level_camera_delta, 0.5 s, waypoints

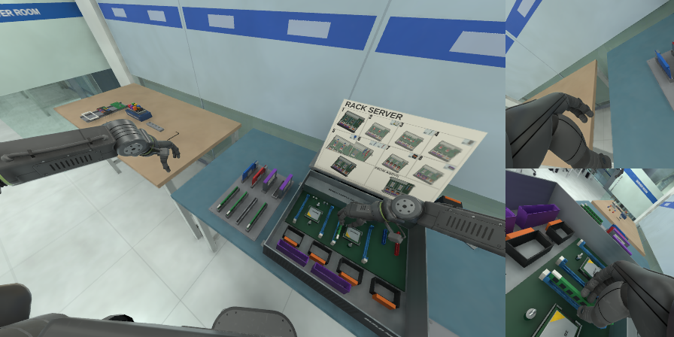R 341 580 281, 1 100 0, -83 0 56, 12, tips 12 27 105, 20 52 105, 6 52 106, -8 33 55, -18 33 50. L -290 421 437, 0 100 0, -8 0 -100, 58, tips 13 -4 105, 20 -75 105, 6 -74 105, -8 -34 56, -18 -33 50. Base. Camera 637, 0 72 69, 100 0 0

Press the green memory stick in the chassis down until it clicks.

R497514501500500500501t500500500i500501500m500501500r499500500l500500500 L500500500500500500501t500500500i500500500m500500500r500500500l500500500 B500500500
